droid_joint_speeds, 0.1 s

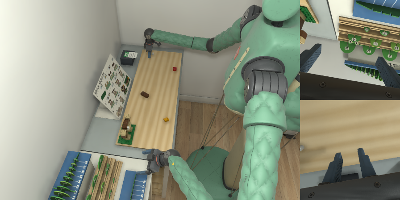R joints 15 38 -6 83 38 -96 -5, 721 -583 897, 0 0 -100, -10 100 0, 32. L joints -4 72 -45 128 -13 -49 85, 533 392 951, 77 0 -64, 0 100 0, 110. Torso joints 945. Base. Camera 358 891 2112, 16 -62 -77, -97 -23 -1

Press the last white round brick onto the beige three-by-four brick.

[0.11, 0.14, 0.06, -0.44, 0.10, 0.19, -0.35, 0.71, 0.00, 0.00, 0.00, 0.00, 0.00, 0.00, 0.00, 0.00, 0.000, 0.000, 0.000, 0.00]
